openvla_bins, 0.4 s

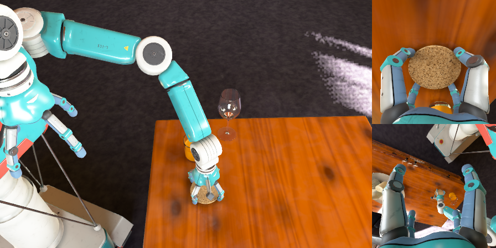R -245 27 537, 4 67 74, 40 -69 60, 126, tips 0 -73 123, 72 0 123, 0 72 123, -72 0 123. L 65 214 1013, 4 67 74, -63 59 -50, 95, tips 0 56 124, 54 0 123, 0 -52 123, -54 0 123. Camera 908, -4 -67 -74

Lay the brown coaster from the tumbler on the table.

128 128 128 128 128 128 255 128 128 128 128 128 128 128 128 128 128 128 128 128 128 128 128 128 128 210 128 135 128 142 128 128 128 114 128 112 128 128
